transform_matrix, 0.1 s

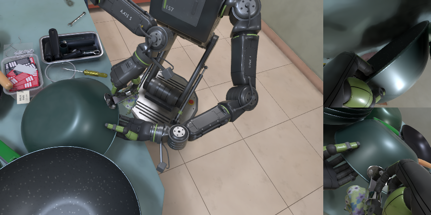R 502 15 165, -1 0 -100, 82 -57 0, 0, tips 19 36 107, 20 53 108, 6 45 62, -10 43 56, -22 42 51. L 619 34 144, 41 -77 49, 3 55 84, 0, tips 16 -41 123, 22 -52 125, 3 -53 125, -12 -56 121, -27 -60 109. Camera 849 244 750, -53 -15 -83, -48 86 16
right matrix: 0.571 0.821 -0.005 0.502 0.821 -0.571 -0.003 0.015 -0.006 -0.002 -1.000 0.165; gripper: 0.000; thumb: 0.019 0.036 0.107; index: 0.020 0.053 0.108; middle: 0.006 0.045 0.062; ring: -0.010 0.043 0.056; little: -0.022 0.042 0.051
left matrix: 0.912 0.028 0.409 0.619 0.329 0.546 -0.770 0.034 -0.245 0.837 0.489 0.144; gripper: 0.000; thumb: 0.016 -0.041 0.123; index: 0.022 -0.052 0.125; middle: 0.003 -0.053 0.125; ring: -0.012 -0.056 0.121; little: -0.027 -0.060 0.109

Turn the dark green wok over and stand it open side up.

right matrix: 0.571 0.821 0.002 0.500 0.821 -0.571 -0.005 0.011 -0.003 0.005 -1.000 0.167; thumb: 0.021 0.047 0.101; index: 0.021 0.041 0.099; middle: 0.006 0.044 0.063; ring: -0.010 0.043 0.055; little: -0.021 0.041 0.051
left matrix: 0.919 0.025 0.393 0.618 0.323 0.522 -0.789 0.030 -0.225 0.852 0.472 0.148; thumb: 0.021 -0.078 0.101; index: 0.019 -0.031 0.114; middle: 0.005 -0.040 0.118; ring: -0.011 -0.050 0.119; little: -0.027 -0.058 0.108
